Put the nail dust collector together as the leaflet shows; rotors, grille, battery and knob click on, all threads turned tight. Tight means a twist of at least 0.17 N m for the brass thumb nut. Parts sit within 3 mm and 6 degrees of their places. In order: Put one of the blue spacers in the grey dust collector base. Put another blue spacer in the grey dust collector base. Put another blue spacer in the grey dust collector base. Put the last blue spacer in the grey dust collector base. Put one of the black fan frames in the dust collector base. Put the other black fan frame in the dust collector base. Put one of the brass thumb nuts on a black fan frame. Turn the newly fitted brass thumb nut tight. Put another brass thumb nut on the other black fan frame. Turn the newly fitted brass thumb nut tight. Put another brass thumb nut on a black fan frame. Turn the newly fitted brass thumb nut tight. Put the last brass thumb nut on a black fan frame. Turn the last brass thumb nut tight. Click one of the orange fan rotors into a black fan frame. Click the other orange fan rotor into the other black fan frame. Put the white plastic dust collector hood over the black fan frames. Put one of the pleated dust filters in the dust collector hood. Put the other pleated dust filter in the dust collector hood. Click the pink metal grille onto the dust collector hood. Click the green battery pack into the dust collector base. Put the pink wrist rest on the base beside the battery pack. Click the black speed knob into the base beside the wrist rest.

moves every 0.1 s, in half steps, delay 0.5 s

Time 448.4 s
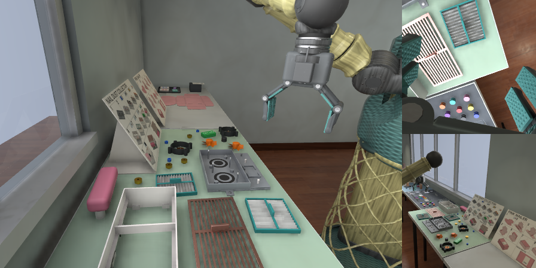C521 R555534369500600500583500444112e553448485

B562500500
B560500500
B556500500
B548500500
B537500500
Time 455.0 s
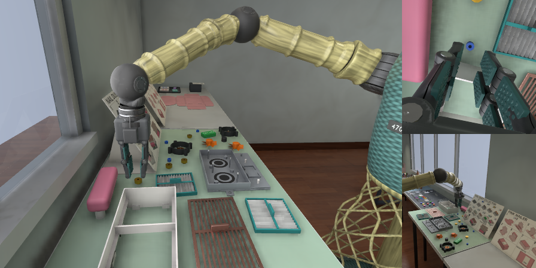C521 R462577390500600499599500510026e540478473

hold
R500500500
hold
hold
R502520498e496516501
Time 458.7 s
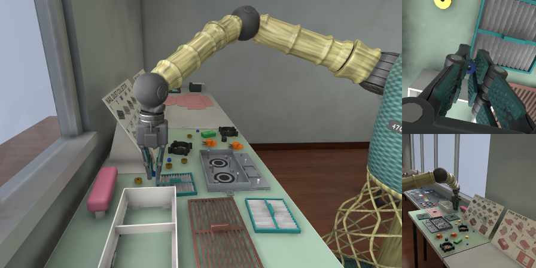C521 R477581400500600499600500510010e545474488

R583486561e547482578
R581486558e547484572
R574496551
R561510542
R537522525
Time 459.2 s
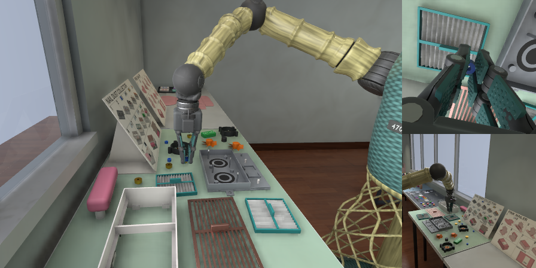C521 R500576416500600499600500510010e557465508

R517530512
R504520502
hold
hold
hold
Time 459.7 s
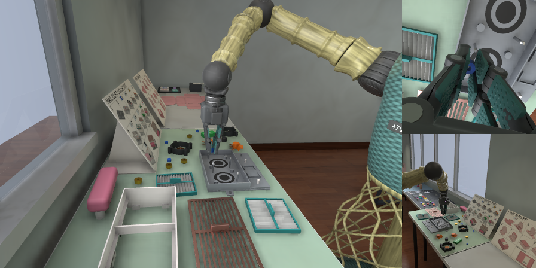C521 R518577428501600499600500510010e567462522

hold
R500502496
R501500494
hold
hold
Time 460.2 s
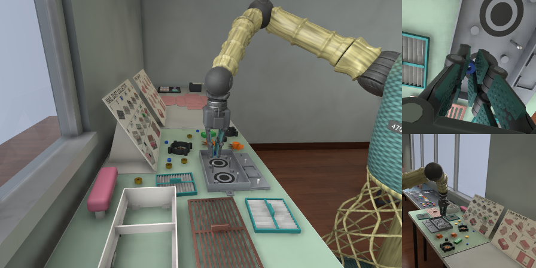C521 R518579428501600500600499510010e566463522

R500500500
hold
R500510500e497510506
R502526502e493518505
R501534504
R500528502
R502520500
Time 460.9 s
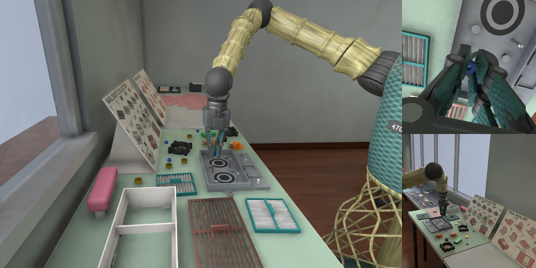C521 R518580428501600500600499510010e566463521

R502518500
R500522500
R500536498
R500540498e487522494
R502538500e488524497
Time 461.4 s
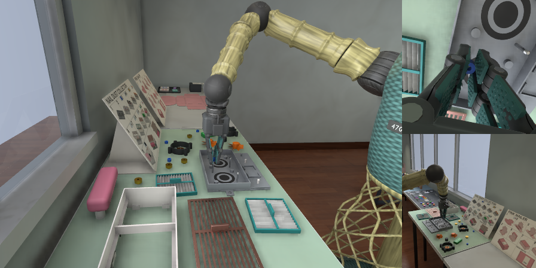C521 R518586428501600500600499510010e563467521

R502528500
R500512498
hold
hold
R502500500500500500508
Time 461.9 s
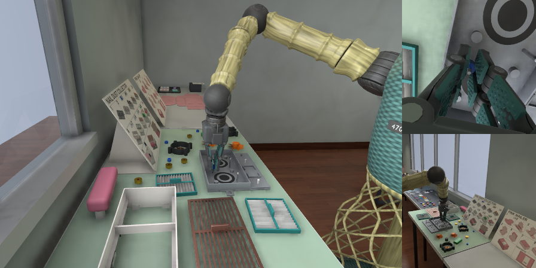C521 R519595428501600500600499510010e561471519

hold
hold
hold
R500498500
R500486500
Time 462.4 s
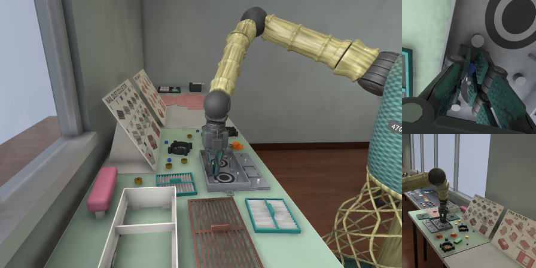C521 R519597428501600500600499510010e560472519

R500470500
R500456500
R500450498e516480514
R500458498
R500470498
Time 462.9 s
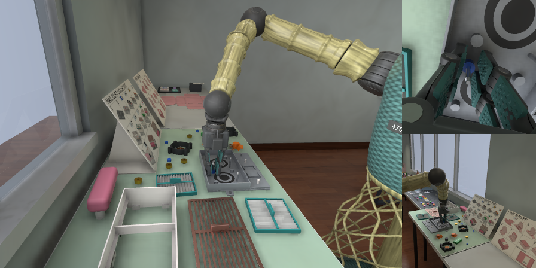C521 R519597428501600500600499510018e560471519

R500484498
hold
hold
R500500500
R500496500500500500508
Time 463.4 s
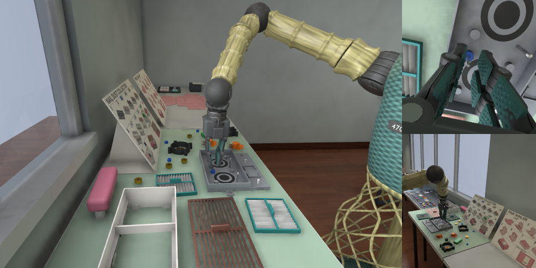C521 R519586428501600500600499510018e564466522

R496482503
R485468506
R457476521e507502511
R429494536e499518512
R410510547e493528509
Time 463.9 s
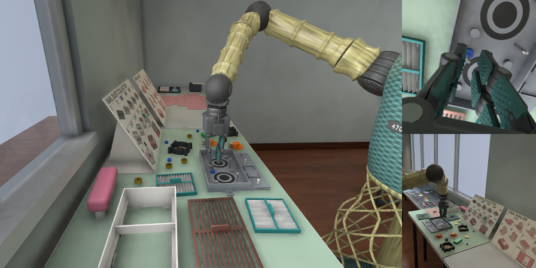C521 R519585428501600500600499510020e564466522

R405516551e488530502
R403518549e486530498
R405518549e483532494
R412526548e481534492
R424532541e481530488
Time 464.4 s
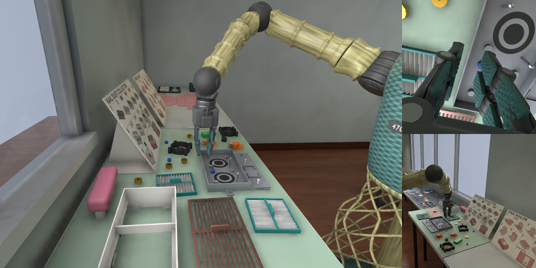C521 R507581434501600499600499510026e566466524

R453536524e483528488
R479534509e489520493
R494522501e493512495
R499506496e496506498
hold
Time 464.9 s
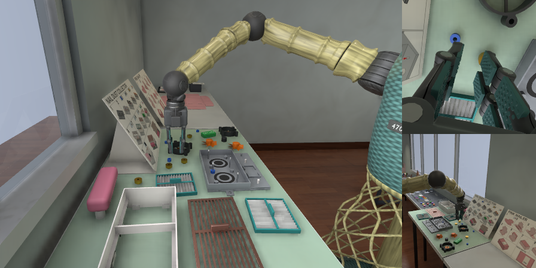C521 R481588449502600499599498510026e560477522

R502498498
R502502500
R500512498
R498524498
R498528498
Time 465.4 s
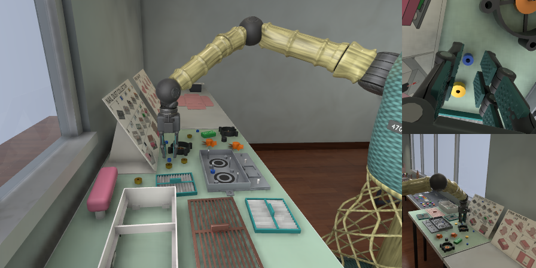C521 R478593450501600499600499510026e558480521

R500524498
R500514498
hold
hold
hold
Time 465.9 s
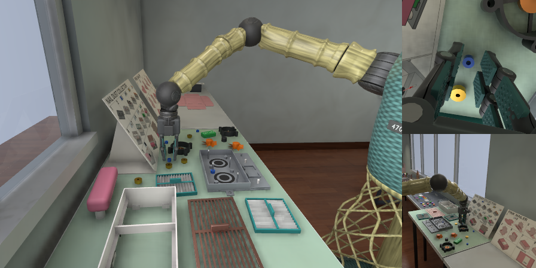C521 R478597450501600499600499510026e557482520

hold
R502500500
hold
R502498500
hold
R502500502
hold
R500498500500500500483
hold
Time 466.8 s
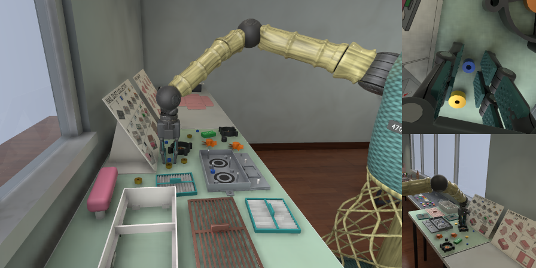C521 R478599450501600499600499510026e557482520

hold
hold
R500500498502500500497
hold
hold
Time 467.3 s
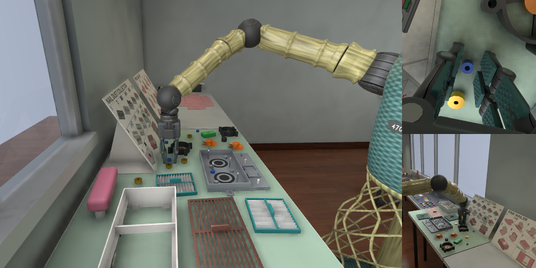C521 R478599451501600499600499510011e557482520

hold
R504482499
R510464499
R530456504e523480527
R556460507
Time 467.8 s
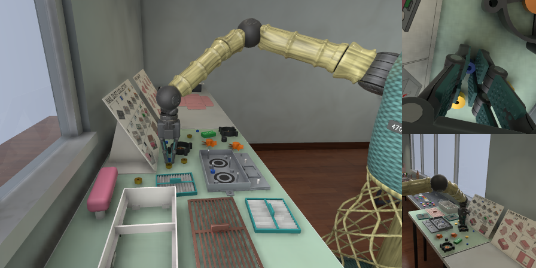C521 R478599450501600500600499510010e557482520

R575468509
R587474511
R592478509e548480552
R592478509e548486552
R587482511e545486546
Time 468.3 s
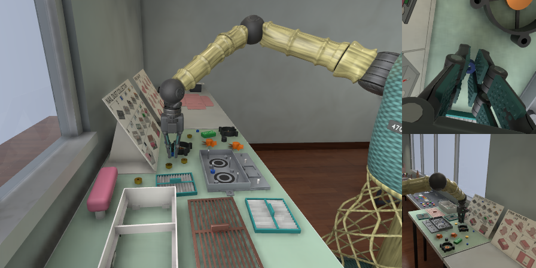C521 R482592451501600500600499510010e559479522

R579484510e541488541
R556496505e527496527
R528510503e509504511
R510512501e501504504
hold
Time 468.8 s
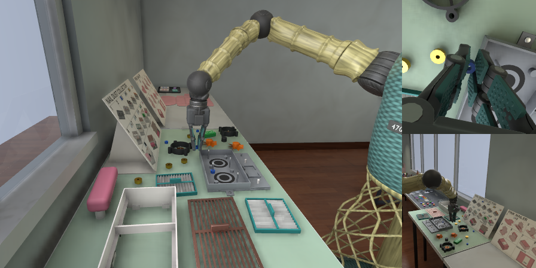C521 R508584454500600500600500510010e574471537

hold
hold
hold
R498500498
R498502498
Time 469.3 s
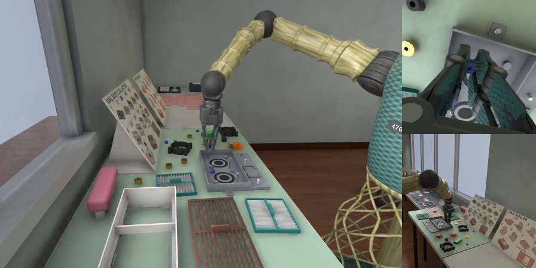C521 R516585455501600500600499510010e578471541

R499506496498500500500
R498512498
R498516500500500502500
R500524498
R500532498
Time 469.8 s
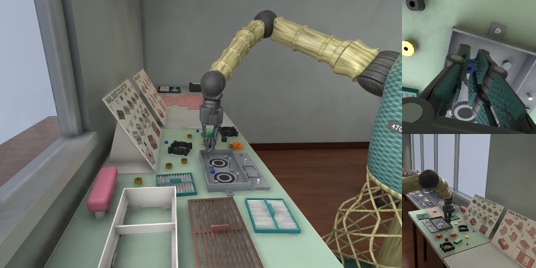C521 R516585454501600500600499510010e578471541

R500538498
R500538500
R500528500
hold
R500500498
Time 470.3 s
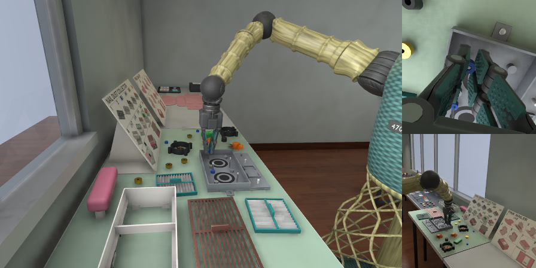C521 R516591454500600500600500510010e576473540

hold
hold
R500498500500500500508
hold
hold
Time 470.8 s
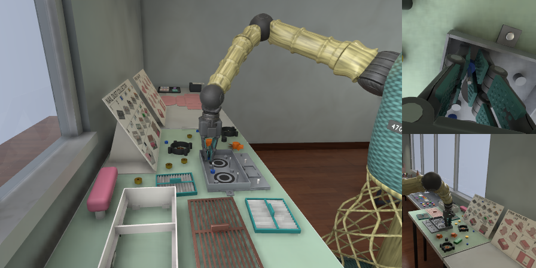C521 R516597454500600499600500510010e573475538

R500500498
R500492498
R502478500e509498509
R502462500
R500454500
R500454498
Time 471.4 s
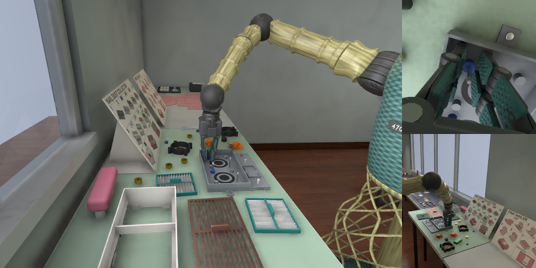C521 R516597454500600499600500510018e573475538

R500462498
R500476498
R502490500
hold
hold
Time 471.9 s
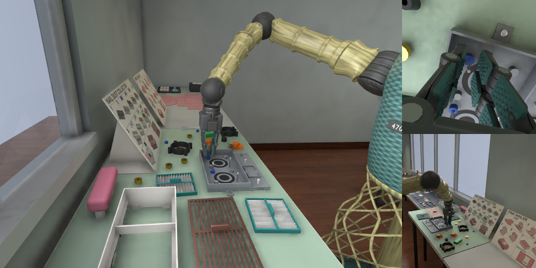C521 R516589454500600499600500510018e577471540

hold
hold
R498500498
R499500496e498504500
Re500506502
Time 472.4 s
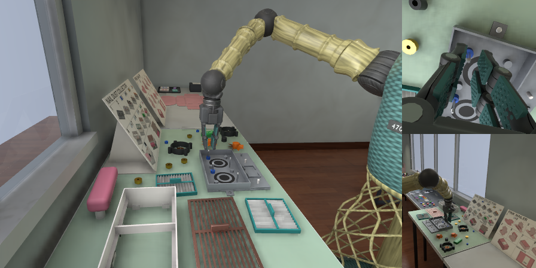C521 R516584454500600500600500510018e578470541

hold
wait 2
R498484502500496500507
R491470509500492500500
R473472525500476500500
R453486541500460500500e506516515
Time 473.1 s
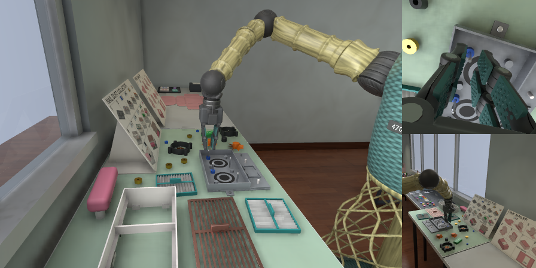C521 R516584454500600500600500510018e578471541

R439502551500448500500e501524512
R432512558502442500500e497528510
R430512560502440500500e495532509
R430510562500438500500e495528507
R430512562500438502500e492528503
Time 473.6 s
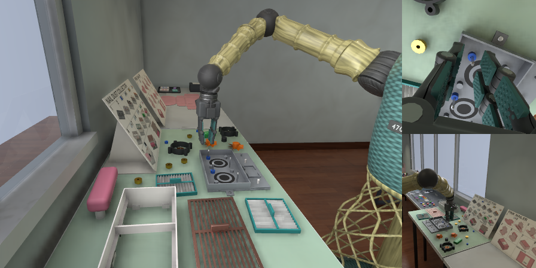C521 R510579459500600499596500527025e580471543

R430512562502438502500e490528501
R432512560502440502500e486526496
R432512558502440502500e485526494
R439520553502446502500
R450528542500456502500
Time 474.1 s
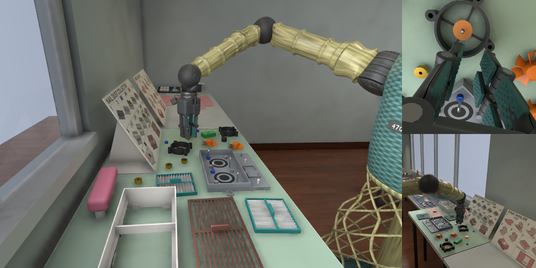C521 R491583476501600499566500575025e579479545

R471532523500474502500
R487530506502488502500
R496518500
hold
R502498498500500500500
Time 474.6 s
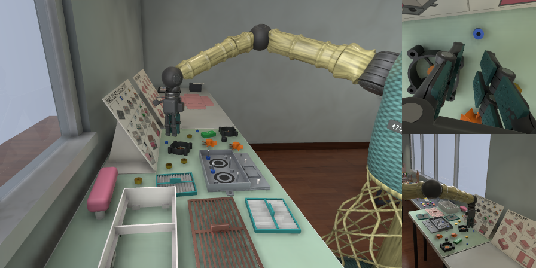C521 R474588491501600499521501598025e574486543

hold
R500502498
R498512498
R499524496
R500528496
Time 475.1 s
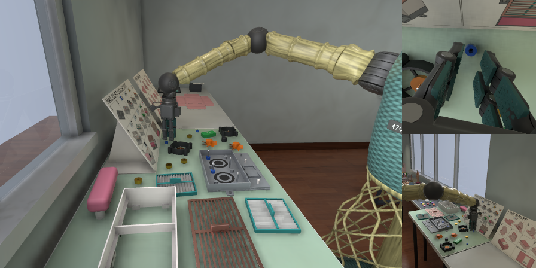C521 R473592492500600499516500599025e572488542

R500524498e496516500
R500514500
hold
hold
hold
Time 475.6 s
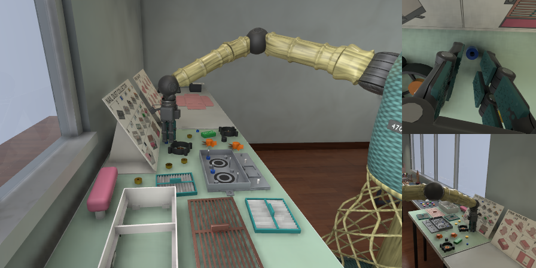C521 R472597492501600499516500599025e571490541

hold
hold
hold
R500498500
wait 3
R502498498500500500486
hold
hold
R500500500
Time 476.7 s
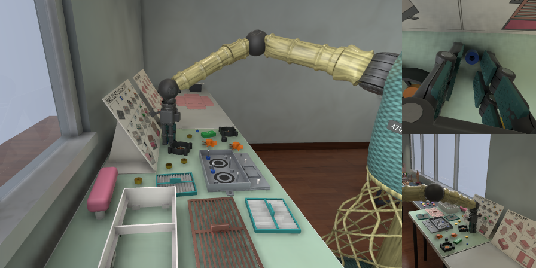C521 R472599492501600499516500599025e571491541

hold
R500500498500500500495
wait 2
R502478498500502500500
R507458493500504500500
R523444479500512500500
R541448465500524500500
R559462449500534500500e522472515
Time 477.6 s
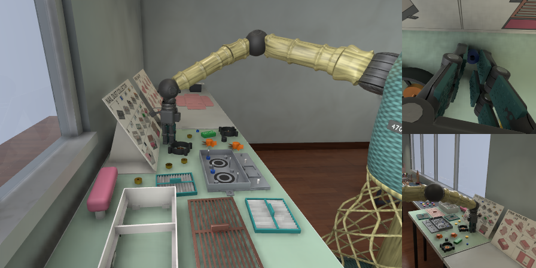C521 R472599492501600499516501599015e571491541

R572478436500542498500e517478510
R579486431500546498500e515474506
R579488431500546498500e512478503
R579488429498546498500e508476499
R579488429498546500500e507472495
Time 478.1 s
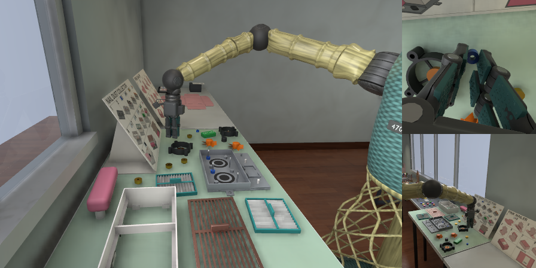C521 R481587485500600499533501595015e576484544

R579488429500546500500e503474492
R577488429500546498500
R579488429498546498500
R579488429498546498500
R579488429498548498500e491474477
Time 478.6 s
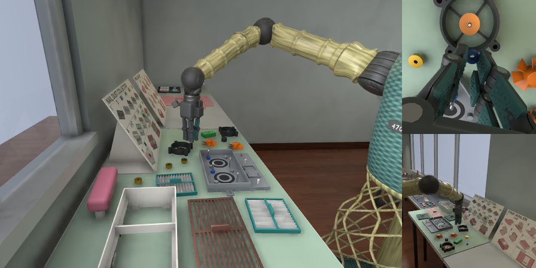C521 R502584466500600500569500572015e579477545

R575490429498546500500e487476472
R568500438500540500500e484478470
R557510449500534498500
R536522466498522498500
R516528484
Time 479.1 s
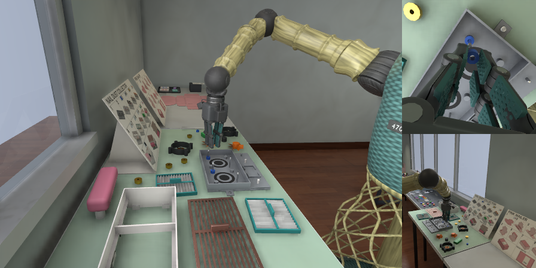C521 R523580447500600500594500535015e578468539

R504520497498502500500
hold
hold
hold
R498506500
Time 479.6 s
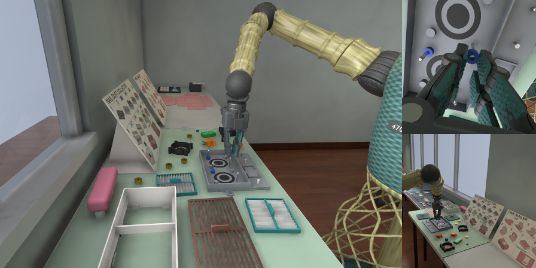C521 R535584435500600500599500510015e573465532

R500512500500500498500
R500514500
R500516500
R500526500e489516495
R502538500e485522494
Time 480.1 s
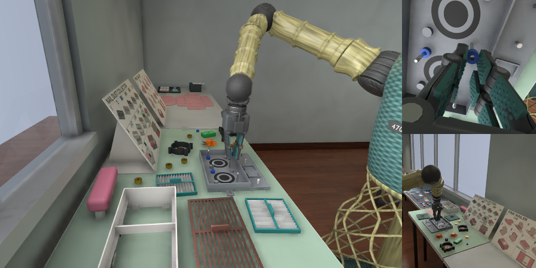C521 R535585435500600499599500510015e572466532

R502542500e485522492
R500536500e487518492
R500520498
hold
R502500500
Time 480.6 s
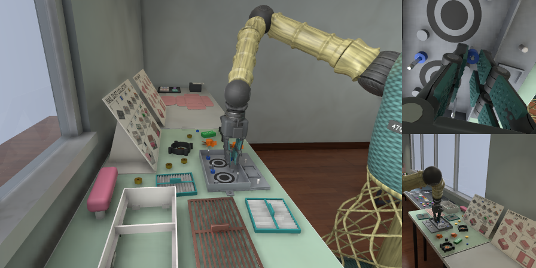C521 R535592435501600499599499510015e570469531

R500500498
R500500498500500500510
R500500498500500500507
hold
R500498500
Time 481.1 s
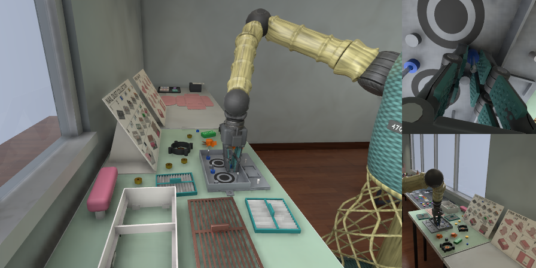C521 R535597435501600499599499510015e568472530

R500496500
R500484500
R502470500
R502458498e515482508
R500452498e517482510
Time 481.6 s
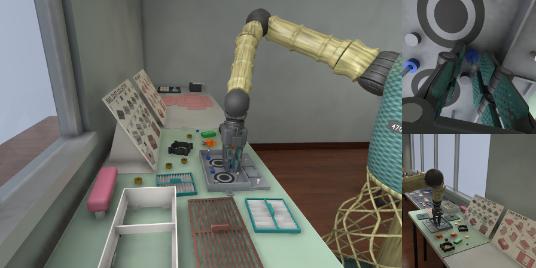C521 R535597435501600499599499510022e568472530

R500458500e515484508
R500470500e511488505
R500484498e506494503
hold
R500500500
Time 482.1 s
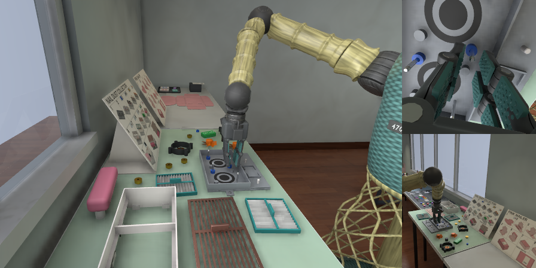C521 R535588435501600499600499510022e571468532

hold
R500496502500500500540
R499480506500504500540
R498464516500508500540
R493462541500522500525e539492539
R487466571502538500500e555502559
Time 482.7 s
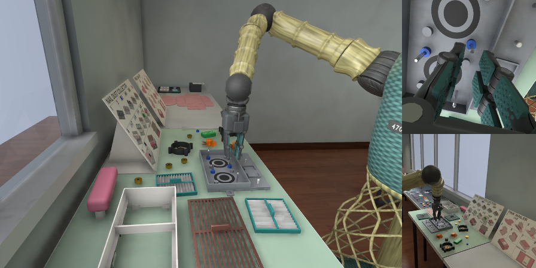C521 R535584435501600499599499510022e573466533

R486474595502548500500e568510571
R485480603500552500500e574516574
R483480603500552500500e572520567
R483480603502552498500e571524563
R485482605502554498500e570526557
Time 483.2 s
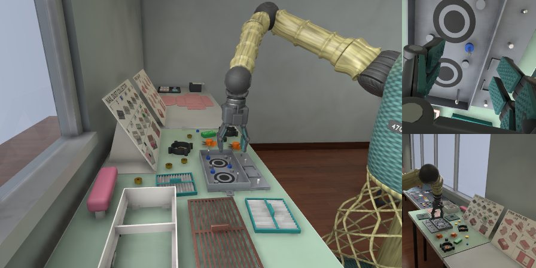C521 R534577442501600499600499498070e582464541

R485482607502554500500e570528553
R485480605502554500500e568536551
R483480605502554498500e563540546
R483480605502554498500
R483480605502554500500
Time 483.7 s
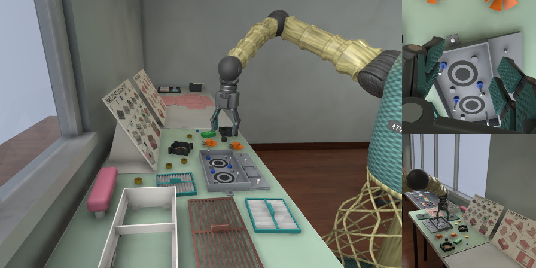C521 R530572470501600499587499451070e602471559

R485480605502554500500
R485480603502552498500e543542525
R484482601502552498500e539542523
R483486593502548500500e530534516
R490496565504534500500e519524510
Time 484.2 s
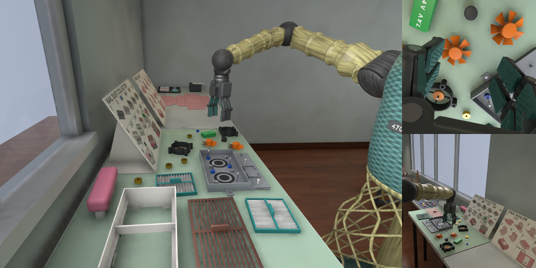C521 R527567496501600499557498418070e617480570

R496508536504518500500
R496508514502508500500
hold
hold
hold
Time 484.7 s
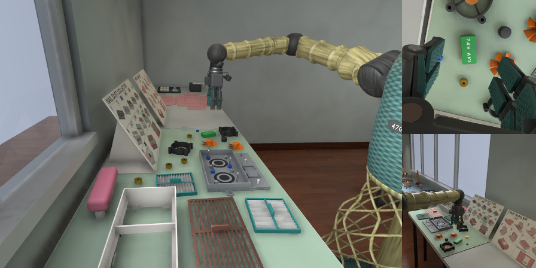C521 R523562523501600498511498401070e630491577

hold
R500500498
R500500498
R500502498
hold
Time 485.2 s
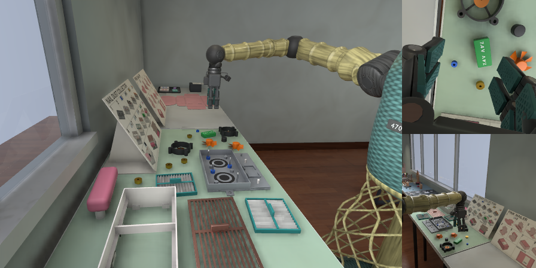C521 R522564528501600499503499400070e631493577

hold
hold
R496484500500500500460
R492478501500498500460
R475506505502496500460
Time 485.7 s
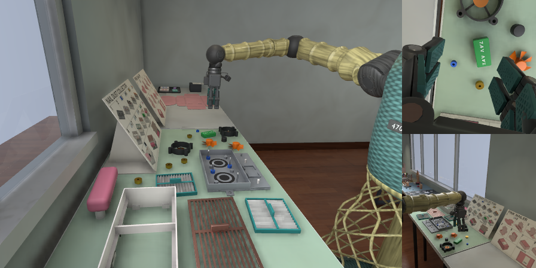C521 R522564528501600499503499400070e631493577

R461546509502496500471
R448574512500494500500
R446586513500494502500e443484475
R450588512500494502500e443494475
R459584509500494502500e448500477
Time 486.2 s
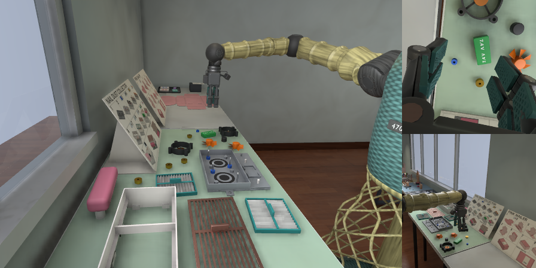C521 R521561528501600499504499400042e629490576

R473568505
R488550501
R498526498
R500508498
hold
